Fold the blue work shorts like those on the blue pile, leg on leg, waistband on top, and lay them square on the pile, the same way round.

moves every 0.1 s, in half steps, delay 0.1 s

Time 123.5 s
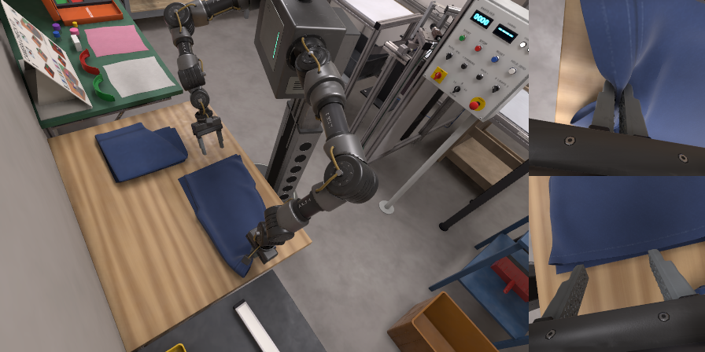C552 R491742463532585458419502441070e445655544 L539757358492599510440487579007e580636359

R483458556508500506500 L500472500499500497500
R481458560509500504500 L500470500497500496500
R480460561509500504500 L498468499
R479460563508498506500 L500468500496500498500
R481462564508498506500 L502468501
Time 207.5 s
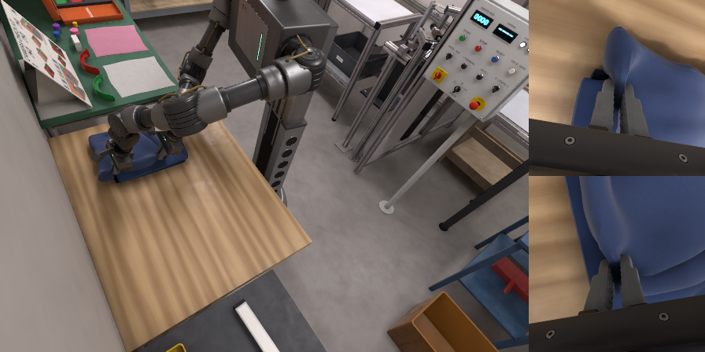C552 R439749448456589491444481581011e460707529 L404750425468595500444481580009e475649407

Re506494483 L500500500500500500497
hold
Re503488475
Re505486471 L500500500500500500497
Re501484470
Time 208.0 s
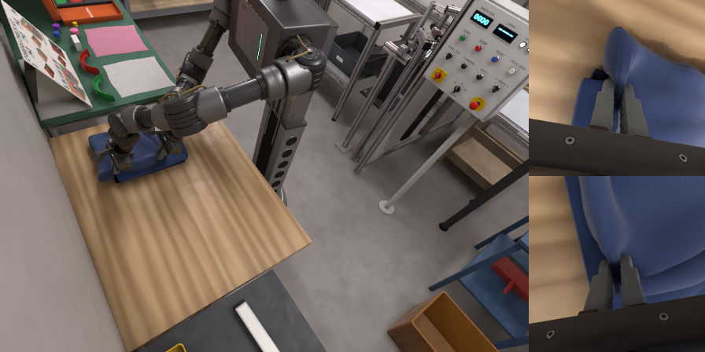C552 R439750448456589491444481581011e461705525 L404750425468595500444481580009e475649407

Re500484471 L500500500500500500497
Re497480470
Re495476469
hold
L500502500500500500497
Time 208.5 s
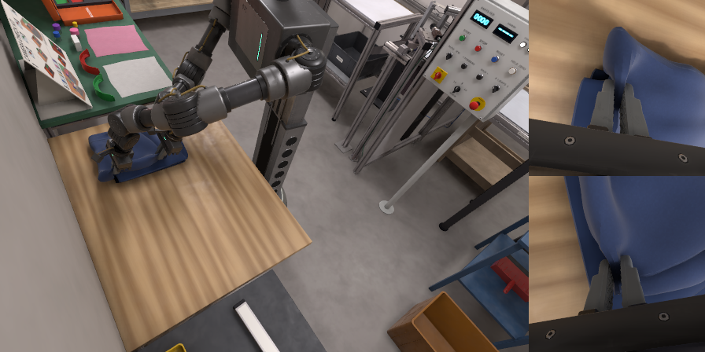C552 R439750448456590491444481581011e460700518 L404750425468595500444481580009e475649407

hold
L499500502
R500500500
hold
L500500500500500500497
hold
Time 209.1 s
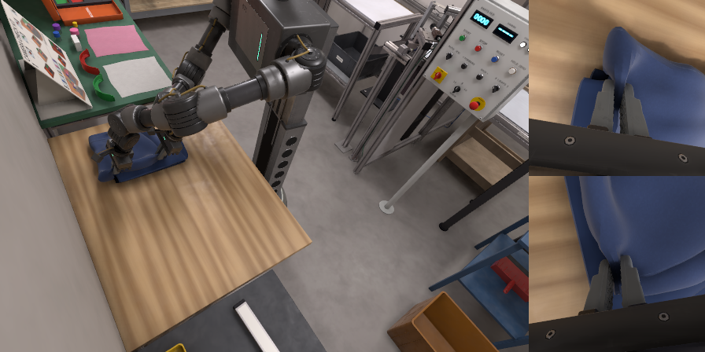C552 R439750448456590491444481581011e460700518 L404750425468595500444481580009e475649407

R500492500e500490496 L500492500e500492500
R500478500e500476496 L500478500500500500497e500478500
R500462500e502462496 L500462500500500500497e500462500
R501450503e510460498 L500448500500500500497e499450497
R501444503e512460497 L500444500500500500497e500448496
R502448501e508458497 L500448500500498500497e501450498
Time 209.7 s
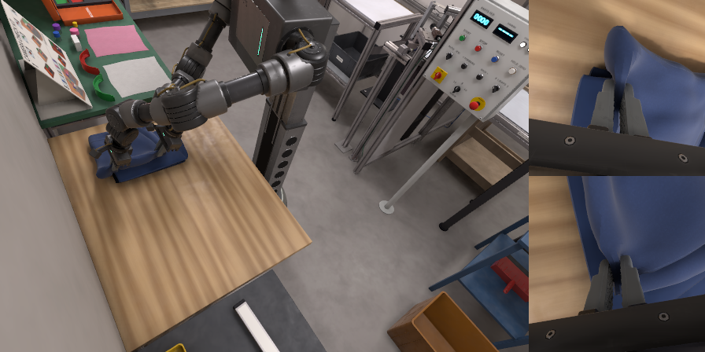C552 R439741448457590491444481581011e462692517 L404742425468595501444481581008e475639407

R501454498e501454498 L502454501e500454500
R500456500e500456500 L500456500500500500500e500454500
R500456500e500456500 L501456498e500456500
R502462501e492454503 L501462498e499460502
R500474500e483456503 L502474501e500472504
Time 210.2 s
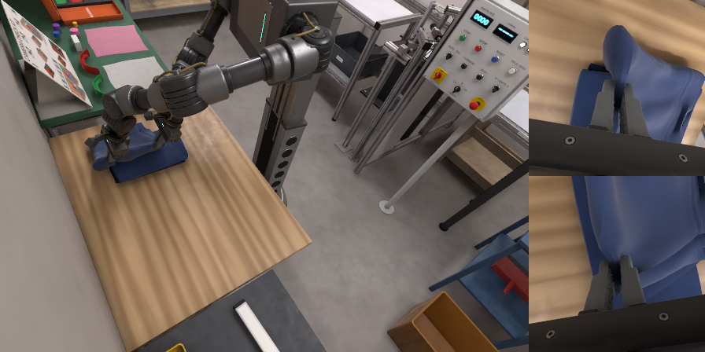C552 R439730448457590491444481581011e461681517 L404730425468595500444481580008e475628407

Re488476503
hold
hold
hold
hold
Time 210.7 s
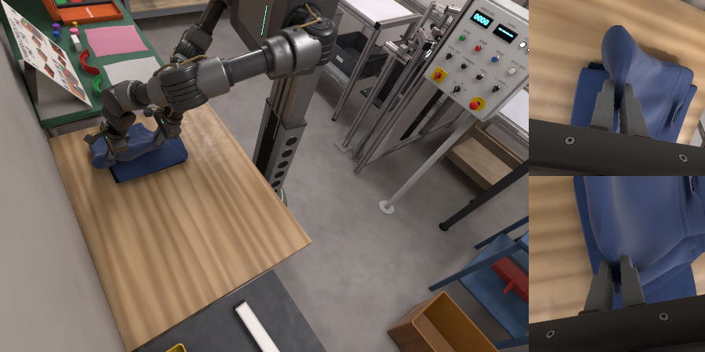C552 R439728448457590491444481581011e460678517 L404728425469595500444481580008e475627407

hold
hold
hold
Re505512513
Re508520526
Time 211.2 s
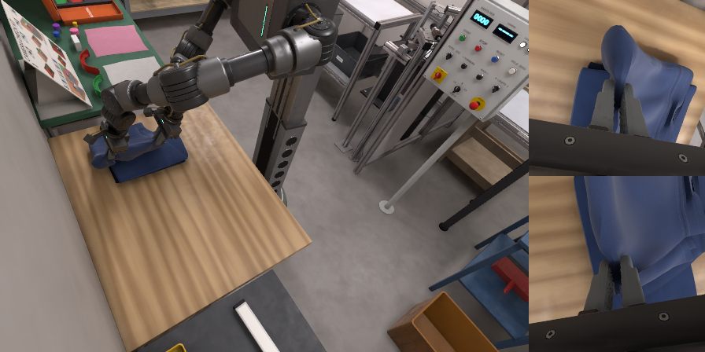C552 R439728448456590491444481581011e460678518 L404728425468595500444481580008e475627407

Re506522529
Re502518528
Re501516527
Re501514527
Re498512523
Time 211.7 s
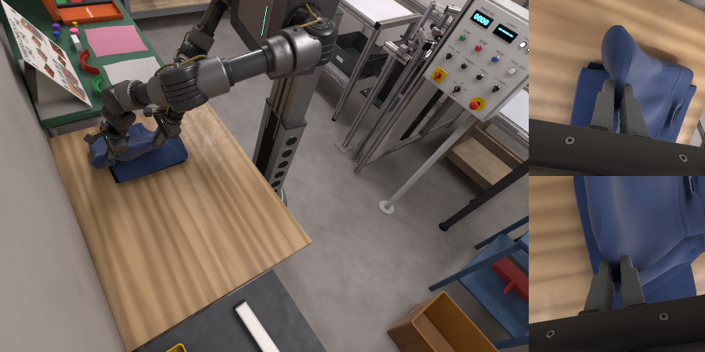C552 R439728448457590491444481581011e461683525 L404728425468595500444481580008e475627407

Re499510522
hold
R501498503e497508516 L499496502
R498494508e498508519 L498492508
R497490516 L495488515
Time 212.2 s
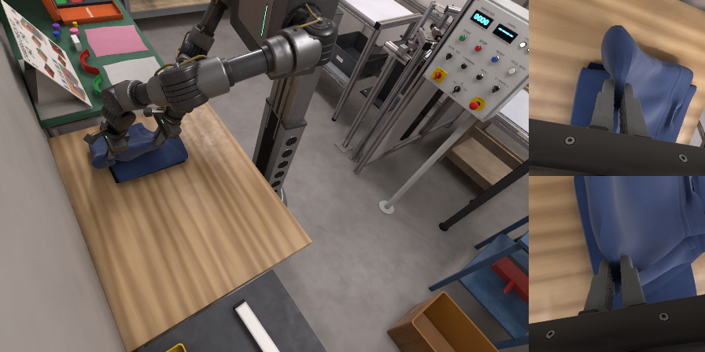C552 R439728448457590491444481581011e461685529 L404728425468595500444481580008e474626408

R495486520497500501500 L495486520
R493484523 L494484522
R493484523498500499500 L495482524498500499500
R493482525 L492480527
R492480527498500499500 L493480530
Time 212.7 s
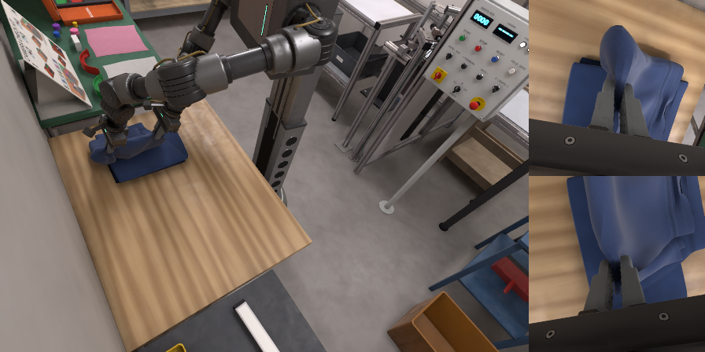C552 R437723454457590490444482581011e462688534 L402724431469595500444482580008e472624411

R491478529 L491478529
R490476531498500499500 L489476532
R492476532 L491474533
R490476535498500499500 L491474533498500499500
R490474535 L490472535
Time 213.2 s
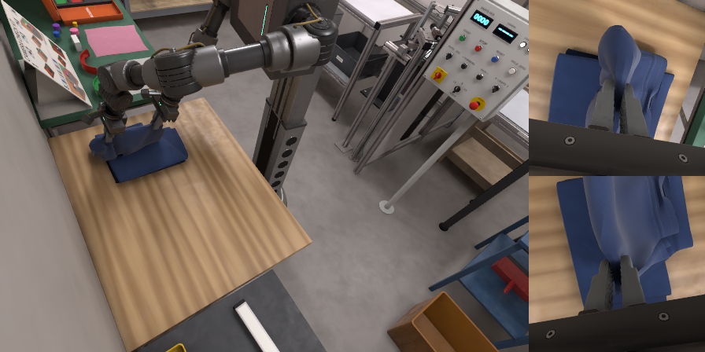C552 R435718461458590488444484581011e466692540 L400718438469595500443482580008e470621415

R489472537497500501500 L489470537
R491470538 L488468536
R490466540497500501500 L487466538
R493464539 L488464539501500503500
R492460540497500501500 L488460539
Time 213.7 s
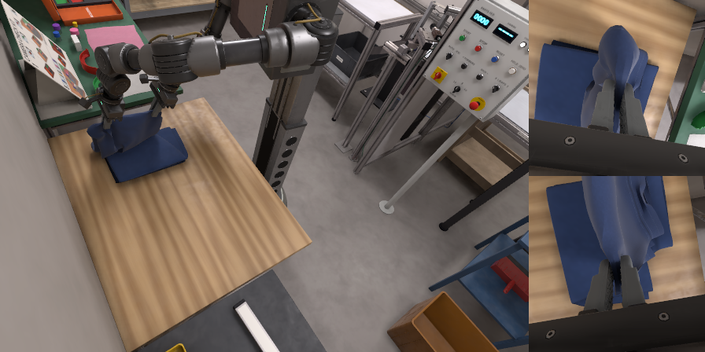C552 R432711471458589486443486581011e471695545 L397711448469595499443482581008e467616422

R495458540497500501500e512508517 L489458537503500504500
R494456541497500501500 L489456537503500504500
R494456541497500501500 L489456537503500504500
R492458540e502504514 L487456538503498504500
R491462538498500504500e440490549 L488462536503498504500
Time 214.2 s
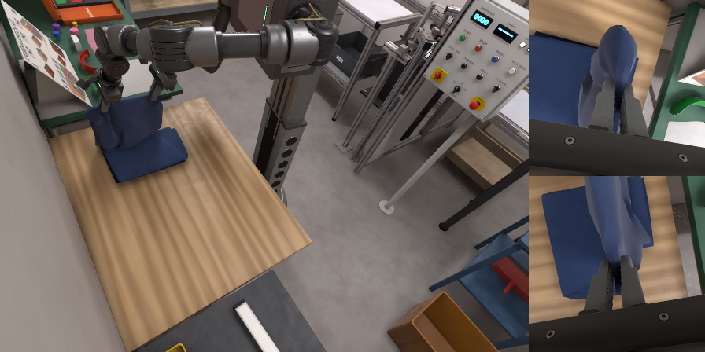C552 R430700481457589483443489581011e475697548 L394700457466594501444479580008e465610426

R488470536496500503500e390476579 L484468534500500504500
R484480539e418478567 L480476533500500504500
R480488537498498499500e476494537 L476484533503500504500
R482490534e513506519 L477490531503500504500
R483494532e512508517 L478494527504500506500
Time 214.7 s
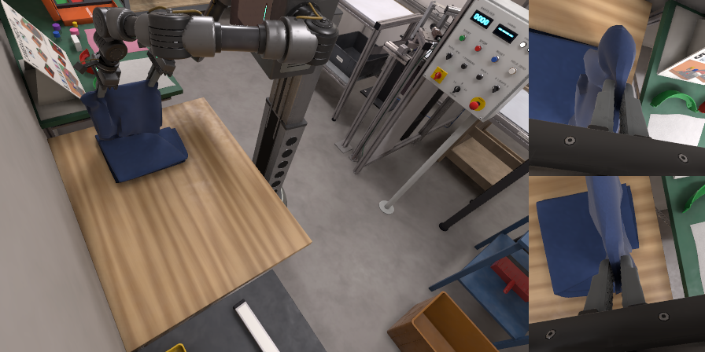C552 R425694491456588481442489581011e461694562 L389694467463593503444476580008e463608433

R481496531502502501500e507504519 L477496529506498507500
R476500533504502502500 L475498530506498507500
R474500532 L472500531505500504500
R476500533502500501500 L473500529505500504500
R479500530 L476498528505500504500
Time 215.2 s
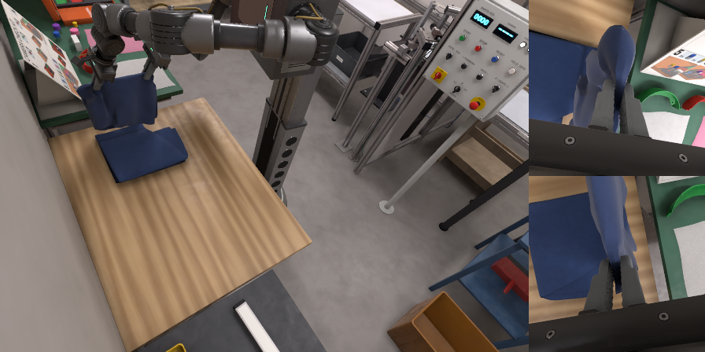C552 R420694498455588482443488581011e462694566 L384694474460591506445471578008e462611441

R483500527502500501500 L480498524504500506500
R484498525 L481498522
R485498524502500501500 L482500520503498504500
R486500520 L483500518503498504500
R491500514 L489500510
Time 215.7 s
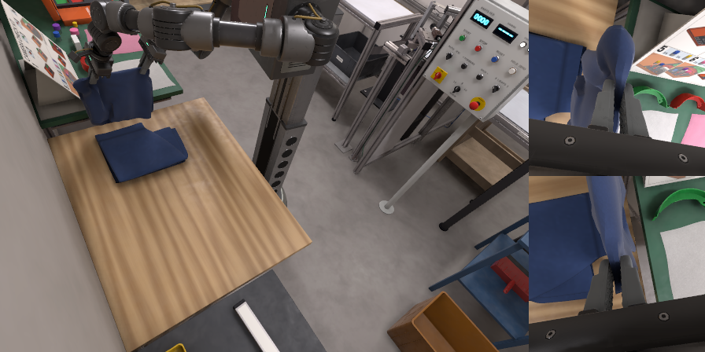C552 R415693504455588483443486581011e463695570 L379694481457590509446467577008e462613449

hold
hold
hold
hold
R502502501
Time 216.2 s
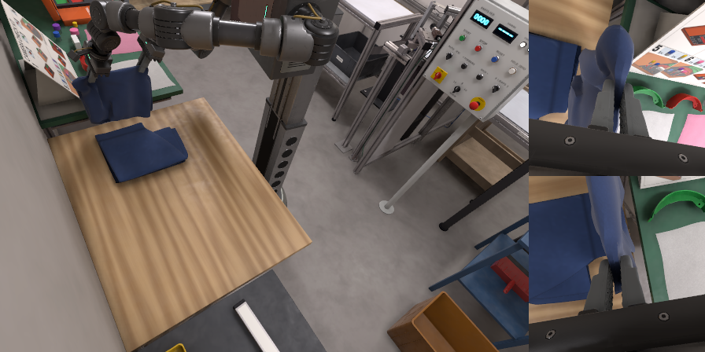C552 R414693505455587483443486581011e463695570 L378694481456590509446466577008e462613449

hold
hold
hold
hold
hold
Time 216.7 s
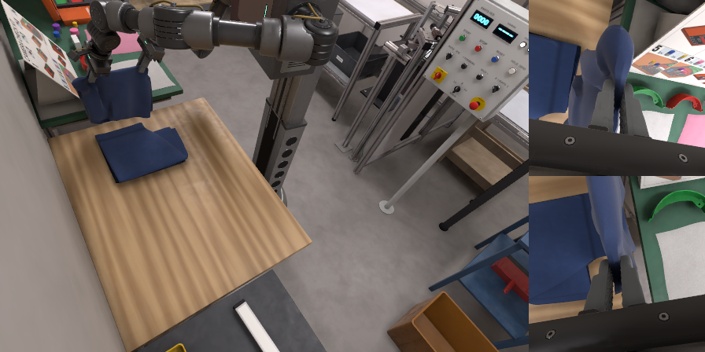C552 R414694505455587483443486581011e463695570 L378694482456590509446466577008e462613449

hold
hold
hold
hold
hold
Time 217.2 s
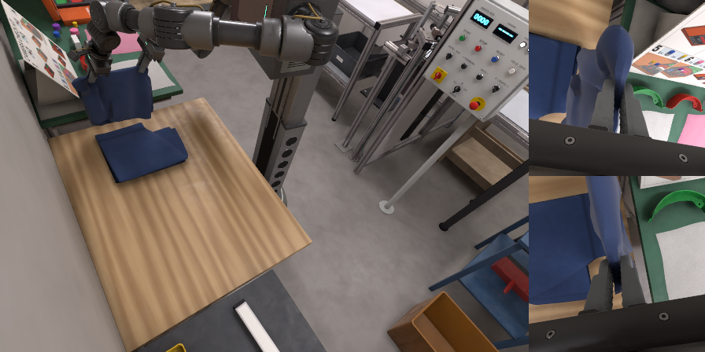C552 R414694506455587483443486581011e463695570 L378694482456590509446466577008e462613449

hold
hold
hold
hold
hold
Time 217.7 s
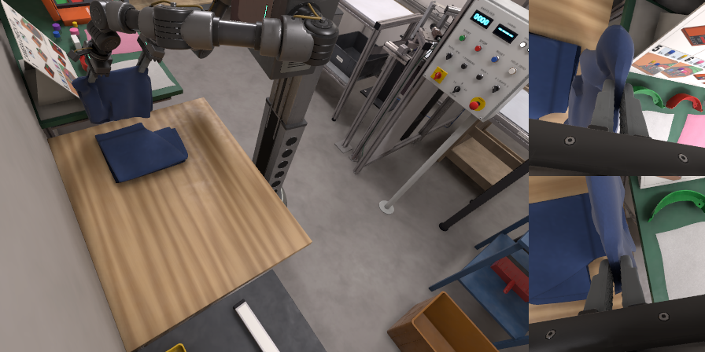C552 R414694506455587483443486581011e463695570 L378694482456590509446466577008e462613449

hold
hold
hold
hold
hold
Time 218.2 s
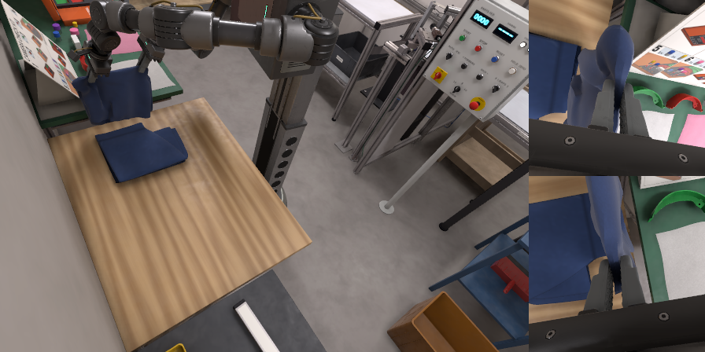C552 R414694506455587483443486581011e463695570 L378694482456590509446466577008e462613449

hold
hold
hold
hold
hold
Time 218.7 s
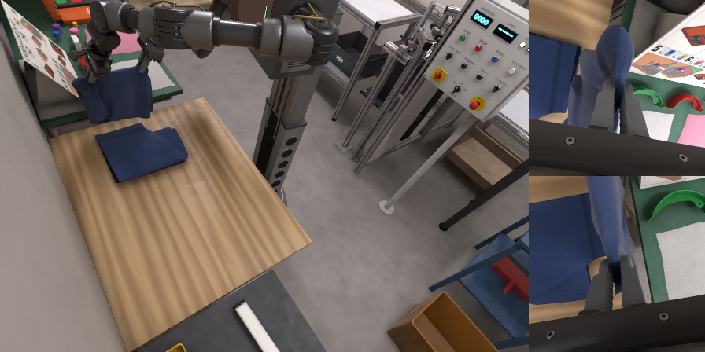C552 R414694506455587483443486581011e463695570 L378694482456590509446466577008e462613449

hold
hold
R503506499 L499506497
R503514499 L499512497
R503520499503502499500 L499518497
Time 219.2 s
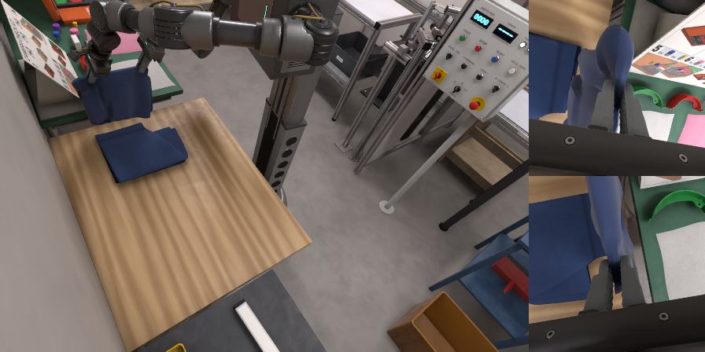C552 R414694505455587483443486581011e463695571 L378694481456590509446466577008e462614450

R501520498 L499518497
R501522498501500498500 L500520496
R504524497501500498500 L499522493
R504524495501500498500 L501524494
R504524495502500496500 L501524494
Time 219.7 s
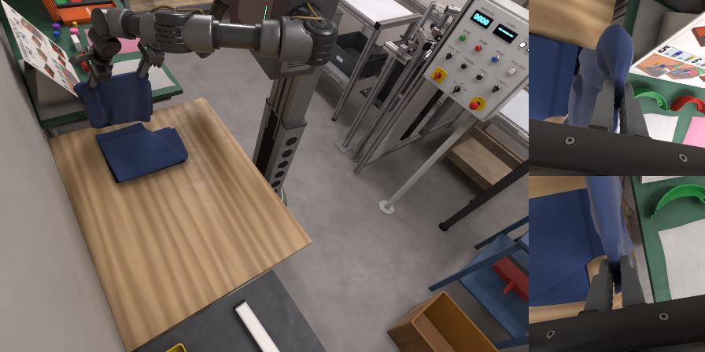C552 R414700505455588484443486581011e465695572 L378700481456590509446466577008e462618451

R506526496502500496500 L502524492
R507528494 L504526491
R511528492503502499500 L508528488498500499500
R513528486 L509526485497500496500
R515528483503500499500 L513526482
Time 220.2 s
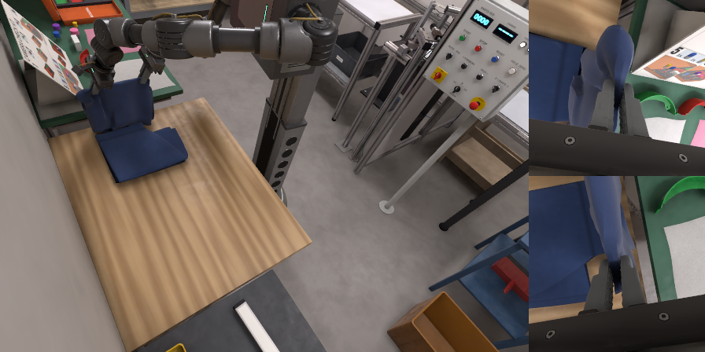C552 R415706503456589486444485581011e465695574 L379707479457590508446467577008e463622451

R517528482504500497500 L514526480499500497500
R519526478503500499500 L515524476497500496500
R520522476503500499500 L516522475497500496500
R522520477503500499500 L519520474497500496500
R523518475 L522518473497500496500
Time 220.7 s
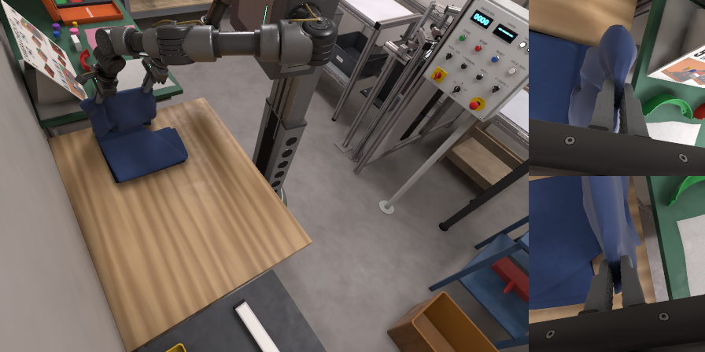C552 R420713498457589488443483581011e464695573 L383713473460592507445470578008e463625446

R526518472503500499500 L522516473497500496500
R526518472 L521516470497500496500
R524518472 L521516470497502496500
R523518473501500498500 L521516470497500496500
R523518473 L520518472497500496500e505496476
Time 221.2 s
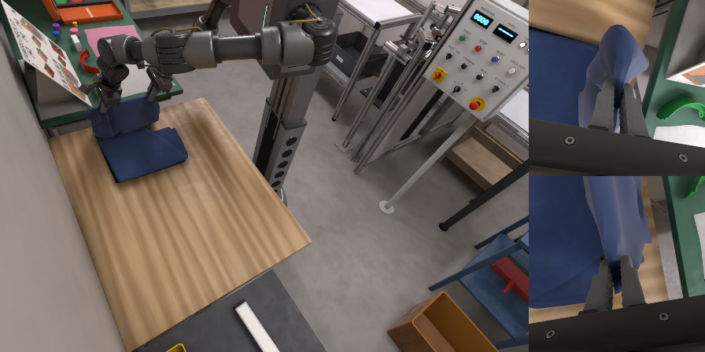C552 R424717492457589489444482581011e461694569 L388717467463593505445474579008e464626439

R523518475 L521518474
R523516475 L518516475498500499497
R523516475 L518516475499500497500
R522516477 L518516475497500496500
R521518479 L518516475
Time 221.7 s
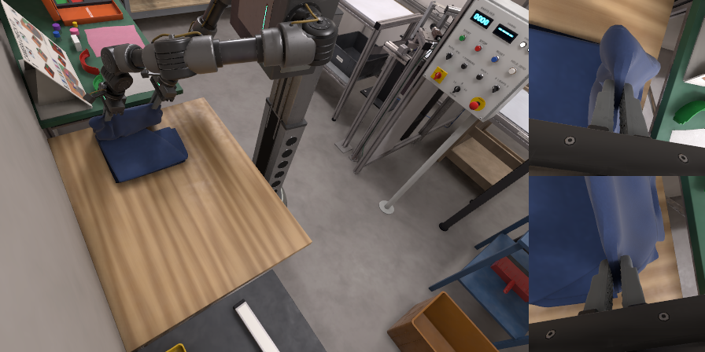C552 R429721486457590490444482581011e460693565 L393721462465594504444476579008e465626433

R520516481 L516514479
R518514480 L514514480498500499500
R518514480 L514514480
R517514482 L514514480499500497500
R517512483 L513512482499500497500
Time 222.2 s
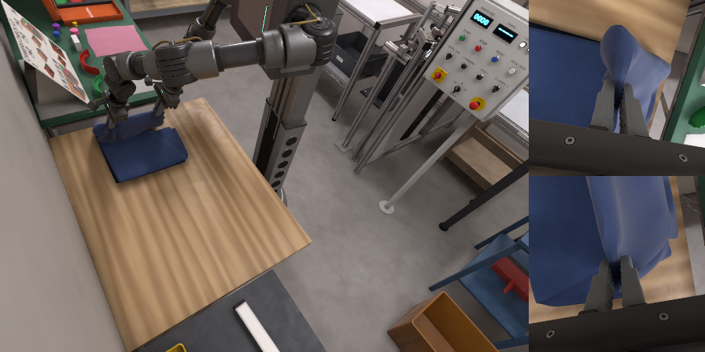C552 R433725481457590490444482581011e459693562 L396725457466594502444478580008e467628429

R516510485 L512510484
R515510487 L510508487498500499500
R512510488 L508508488
L504504491
R506502496
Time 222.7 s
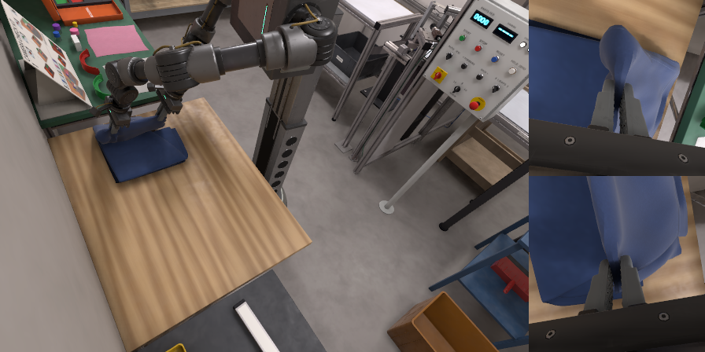C552 R435727478457590490443482581011e459693560 L399728453467594502444479580008e468629426

hold
L500498500
R505500498
R506502496 L502500496
R511506492 L503504493
R512508488 L507508490
R515510487 L509510486498500499500
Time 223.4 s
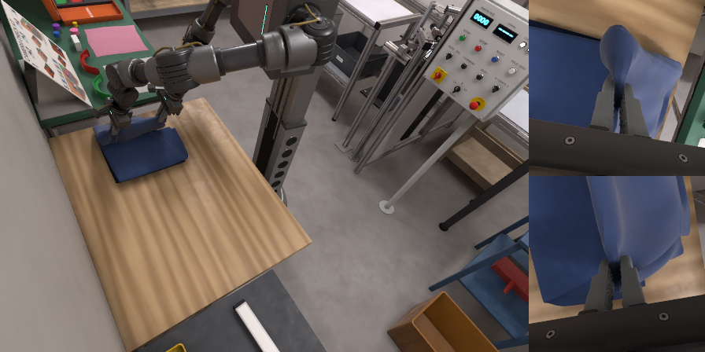C552 R436728477457590490444482581011e458692559 L399728453467594502444479580008e468629425

R515512487 L511510485
R516514485 L511512485
R516514485 L512514484498500499500
R517514483 L513516482
R517516482 L514516480
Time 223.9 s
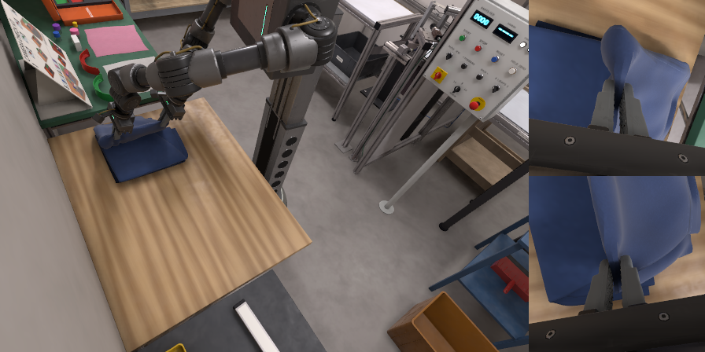C552 R438732474457590490444482581011e458692556 L402732449468595501444480580008e469631423

R518518480 L514518480498500499500
R519520478 L514518480
R521520479 L516518481498500499500
R520520481 L516520479
R521520479 L516520479498500499500
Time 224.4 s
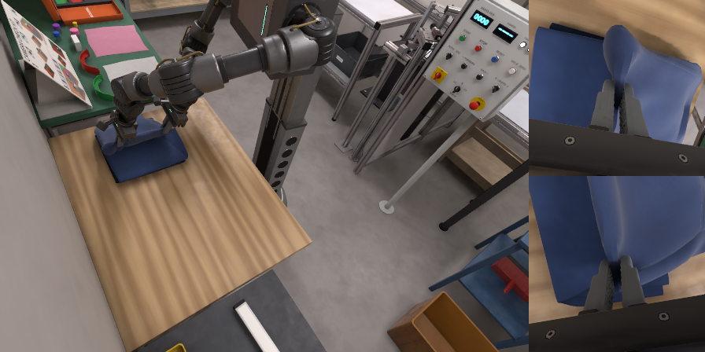C552 R442736470457590490444482581011e458691552 L405736445468595500444481581008e471633419

R519520478 L515520478
R521520479 L514520480498500499500
R520522481 L516522479
R520522481 L516522479
R518520480 L516520479
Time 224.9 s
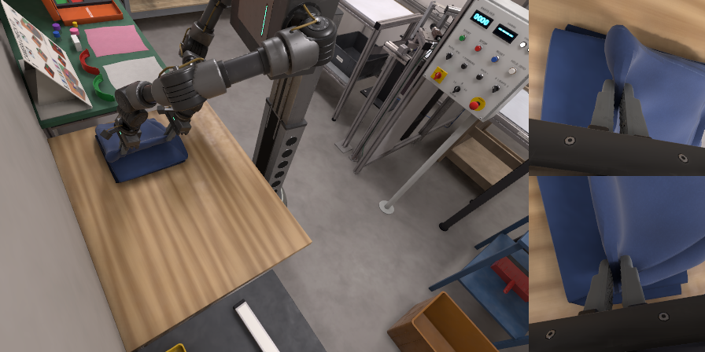C552 R445741465457590490444482581011e459691547 L409741441469595499444482581008e473637416

R520520481 L514520480
R519518483 L513520482
R517518482 L513520482
R517518483 L512516484
R517518483 L511516485e512518488
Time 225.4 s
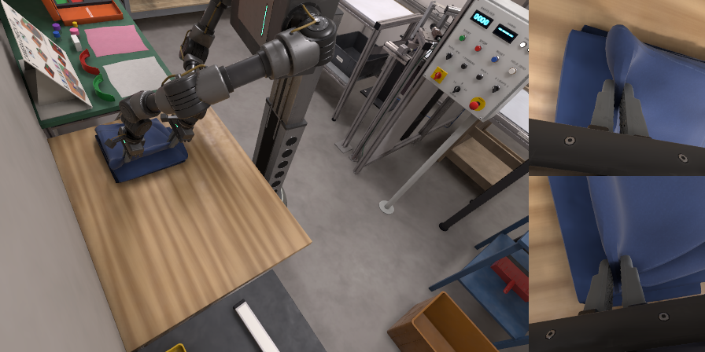C552 R448746461457590490444482581011e460690543 L412746436469595499444482581008e476640414

R516516485 L511516485e511520490
R515514487 L509516485
R515512487 L509512486
R514512489 L507512490
R511510490 L506508492
